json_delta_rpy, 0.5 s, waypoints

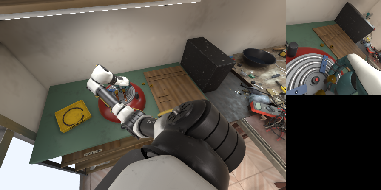R 470 -388 141, 0 0 -100, -31 -95 0, 15, tips 14 31 124, 24 61 125, 6 63 125, -10 43 56, -22 42 51. Base. Head -51 51. Camera 40 -63 732, 40 -49 -78, -78 -63 0

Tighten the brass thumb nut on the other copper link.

{"arm": {"position": {"x": -0.9, "y": -0.1, "z": 0.1}, "grip": 0.35, "thumb": {"thumb_x": 0.3, "thumb_y": -9.3, "thumb_z": 0.2}, "index": {"index_x": -0.8, "index_y": 9.9, "index_z": 0.2}, "middle": {"middle_x": -0.1, "middle_y": 8.0, "middle_z": 0.1}, "ring": {"ring_x": 0.0, "ring_y": -1.5, "ring_z": 4.0}, "little": {"little_x": 0.5, "little_y": -1.5, "little_z": 3.0}}}
